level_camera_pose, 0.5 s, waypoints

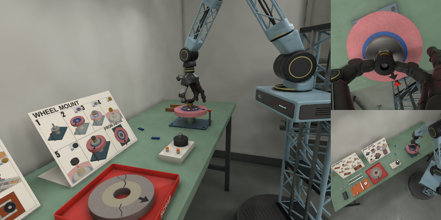R 135 296 1203, 1 100 0, 75 -1 67, 36, tips 0 -33 159, 30 95 176, 0 26 160, -30 94 177. Camera 439, -2 27 96, 100 6 0
R534574551501600500575499567036t500500500i500500500m500500500r500500500

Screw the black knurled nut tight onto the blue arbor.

R534574550501600500598499482022t500518490m500474488
